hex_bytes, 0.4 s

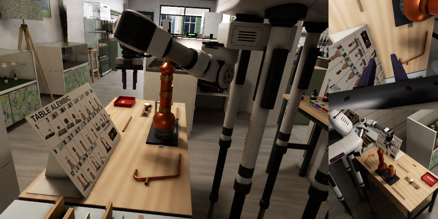R -137 243 908, 3 98 -19, 100 -5 -9, 32. Base. Camera 511, 2 35 94, 100 -6 0

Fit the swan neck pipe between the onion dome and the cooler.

4C98669F069779E1E6B48800800800
